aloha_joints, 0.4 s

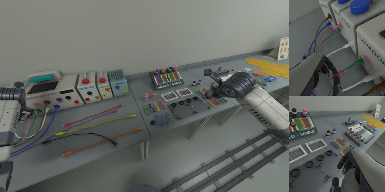R joints 39 62 -26 123 44 -96 84, 531 -342 196, 19 22 -96, 74 -67 -1, 13, tips 17 27 106, 17 67 108, 6 44 74, -10 40 66, -21 39 60. L joints 22 51 11 79 15 -101 91, 480 683 89, 28 -7 -96, 36 -92 17, 0, tips 18 -39 105, 18 -59 107, 6 -45 63, -10 -42 56, -22 -42 51. Torso joints 714. Base. Head 0 43. Camera 133 0 581, 73 0 -68, 0 -100 0
[0.387, 0.895, 0.199, 1.377, 0.256, -1.769, 1.594, 0.00, 0.018, -0.039, 0.105, 0.018, -0.059, 0.107, 0.006, -0.045, 0.063, -0.010, -0.042, 0.056, -0.022, -0.042, 0.051, 0.689, 1.085, -0.458, 2.143, 0.762, -1.667, 1.462, 0.13, 0.017, 0.027, 0.106, 0.017, 0.067, 0.108, 0.006, 0.044, 0.074, -0.010, 0.040, 0.066, -0.021, 0.039, 0.060, 0.714, 0.000, 0.000, 0.000, 0.000, 0.750]

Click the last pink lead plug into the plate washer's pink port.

[0.680, 0.868, 0.005, 1.074, 0.194, -1.739, 1.510, 0.00, 0.023, -0.065, 0.083, 0.025, -0.031, 0.085, 0.006, -0.045, 0.062, -0.010, -0.042, 0.056, -0.021, -0.042, 0.051, 0.689, 1.085, -0.458, 2.143, 0.762, -1.666, 1.462, 0.13, 0.016, 0.027, 0.107, 0.017, 0.066, 0.108, 0.006, 0.044, 0.074, -0.010, 0.040, 0.066, -0.021, 0.039, 0.060, 0.714, 0.000, 0.000, 0.000, 0.000, 0.750]
